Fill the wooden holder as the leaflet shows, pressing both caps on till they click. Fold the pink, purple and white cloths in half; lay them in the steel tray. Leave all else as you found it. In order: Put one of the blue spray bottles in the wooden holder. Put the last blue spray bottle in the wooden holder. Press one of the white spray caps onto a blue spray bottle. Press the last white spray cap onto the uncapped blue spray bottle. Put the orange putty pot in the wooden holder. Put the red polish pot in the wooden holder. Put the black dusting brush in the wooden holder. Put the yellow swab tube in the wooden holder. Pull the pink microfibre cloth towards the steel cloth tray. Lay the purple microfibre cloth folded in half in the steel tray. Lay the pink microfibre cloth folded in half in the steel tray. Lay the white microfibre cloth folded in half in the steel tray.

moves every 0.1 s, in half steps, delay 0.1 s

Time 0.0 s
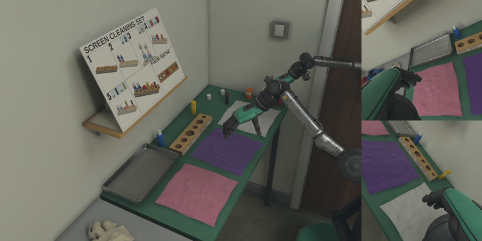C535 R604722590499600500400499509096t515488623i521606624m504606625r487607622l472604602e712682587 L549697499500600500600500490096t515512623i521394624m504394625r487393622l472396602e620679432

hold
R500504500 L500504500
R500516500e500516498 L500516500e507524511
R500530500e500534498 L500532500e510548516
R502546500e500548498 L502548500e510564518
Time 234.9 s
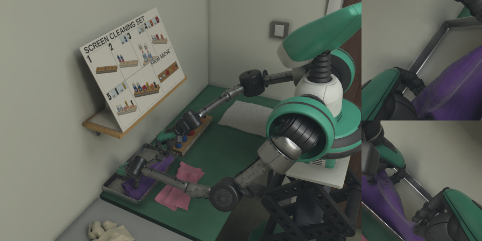C535 R474737521490599503406489532000t514538626i524552626m505553626r490542556l478542551e568684567 L440757501494600508553510416045t515483624i524424625m506423626r490459566l479461559e529714441

R500522502
R490518509
R479512517
R473508523
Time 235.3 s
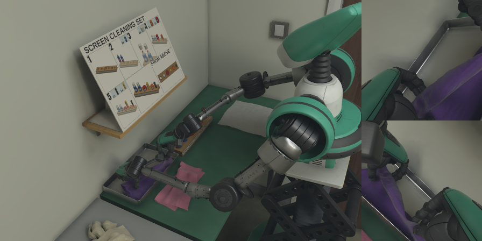C535 R472742523490599503406490532000t514538626i524552626m505553626r490542556l478542551e568686566 L440757501494599508553510416045t515483624i524424625m506423626r490459566l479461559e529714441

R474510522
R476512522
R478512520
R479512517
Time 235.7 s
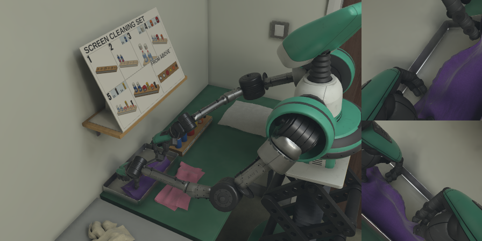C535 R467744527490599503406490532000t514538626i524552626m505553626r490542556l478542551e567686563 L440757501494599508553510416045t515483624i524424625m506423626r490459566l479461559e529714441

R483512516
R487512513
R486510511
R488510509
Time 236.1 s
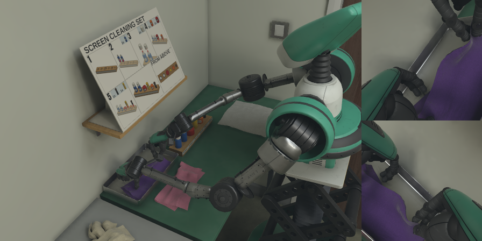C535 R464746530490599503406490531000t514538626i524552626m505553626r490542556l478542551e567687561 L440757501494599508553510416045t515483624i524424625m506423626r490459566l479461559e529714441

R490510509
R493510506
R493508506
hold
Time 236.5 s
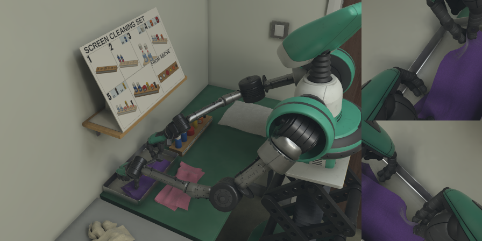C535 R462748531490599503406490531000t514538626i524552626m505553626r490542556l478542551e567687559 L440757501494599508553510416045t515483624i524424625m506423626r490459566l479461559e529714441

hold
Lt500501501
hold
Rm500488493r500501500
R496500501t502517493i498494497m501494495r500500502l500500501
R495500503t501500498i500508500m502507498r500499503l501498503
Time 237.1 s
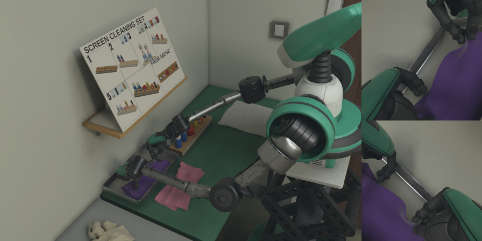C535 R462748532490599503406490532000t514538625i524552626m504554626r490543556l478542551e567687558 L440757501494600508553510416044t515483625i524424625m506423626r490459566l479461559e529714441

R493496504t501487499i501519501m502515499r500498508l501498507
R492492502t501484499i500517499m501516500r500499505 Lt501502500
R494486501t500486500m500511501l500499504
R495482503t500494500i499503499m500504500r500500502l500500502
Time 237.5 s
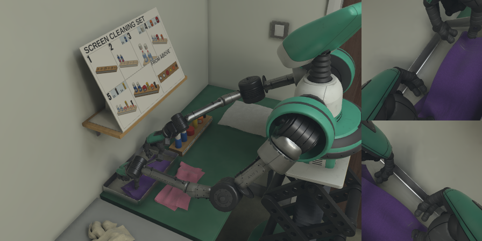C535 R461747532490599503406490531029t515526624i524569625m506569625r490541563l479539558e566686557 L440757501494600508553510416045t515483625i524424625m506423626r490459566l479461559e529714441

R497478503 Lt501502500
R498478500m500499500r500500502l500500501
R500480500
R501484498r500499501e498486509
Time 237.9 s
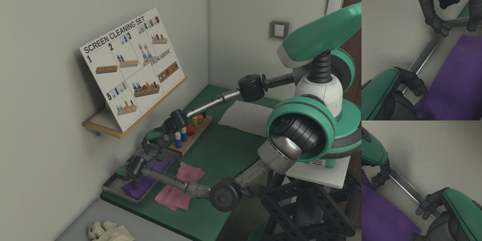C535 R460743533490599503406490532031t515524624i524570625m506570625r490541565l479539559e566685558 L440757501494600508553510416045t515483625i524424625m506423626r490459566l479461559e529714441

R502490500r500499501 Lt500502500
R500496500
hold
hold
R500510500500500502500
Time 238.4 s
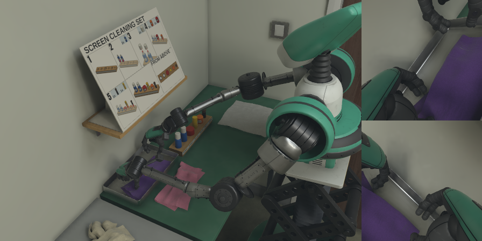C535 R460741533490599503406490532031t515524624i524570625m506569625r490540566l478539559e566683559 L440757501494599508553510416045t515483624i524424625m506423626r490459566l479461559e529713441

R500520500
R500532500503500503500
R500536500503500505500 Lt501501500
R502542500501498506500
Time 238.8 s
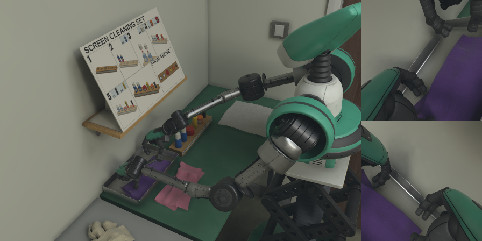C535 R460746533488599505406487531031t515524624i524570625m506569625r490540566l478539559e566686558 L440757501494600508553510416045t515483624i524424625m506423626r490459566l479461559e529713441

R502540500501498506500
R500534500501500506500
R500524500
R500514500500500502500
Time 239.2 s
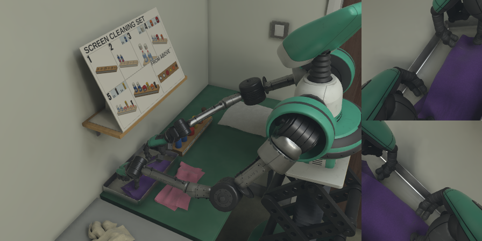C535 R460753533484599505406483531031t515524624i524570625m506569625r490540566l478539559e567689557 L440757501494600508553510416045t515483624i524424625m506423626r490459566l479461559e529713441

R500506500
hold
hold
hold
hold
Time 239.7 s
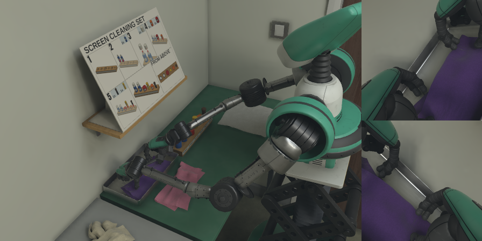C535 R460755533484599505406483531031t515524624i524570625m506569625r490540566l478539559e567690557 L440757501494600508553510416045t515483624i524424625m506423626r490459566l479461559e529713441

R500500500
R500504500
R500508500
R500508500 Lt500501501
R498506500
R498506500
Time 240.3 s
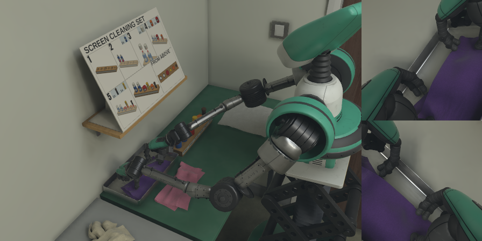C535 R460755533484598505406483530030t515524624i524570625m506569625r490540566l478539559e567690556 L440757501494599508553510416044t515483624i524424625m506423626r490459566l479461559e529713441

hold
R500504502
Lt501502500
hold
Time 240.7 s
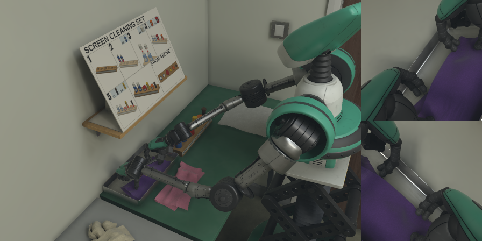C535 R460756533484599505406483530030t515525624i524570625m506569625r490540566l478539559e567690556 L440757501494599508553510416044t515482625i524424625m506423626r490459566l479461559e529713441

hold
R497504503t500499501 L499508502
R493504506 L495508503
R490504509 L491508506
R488504509 L490508509t500501500
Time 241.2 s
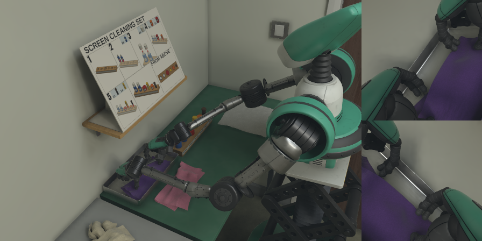C535 R460755533484599505406483530030t515524625i524570625m506569625r490540566l478539559e567690554 L439757502494600508553510416046t516484625i524424625m506423626r490459566l479461559e528713442

R484506510 L488508511
R484506512 L486508511t499499500
R484506512 L486508511
R486506511 L488508509t499498500
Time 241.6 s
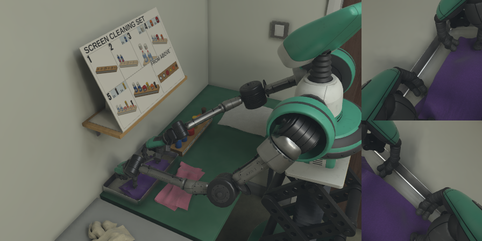C535 R457755535484599505406483530030t515524625i524570625m506569625r490540566l478539559e566689549 L437757504495600508553510416047t516485625i524424625m506423626r490459566l479461559e526711445

R488506511 L490510509t500497500
R492506508t499499500 L491510506
R495506505 Lt500497500
hold
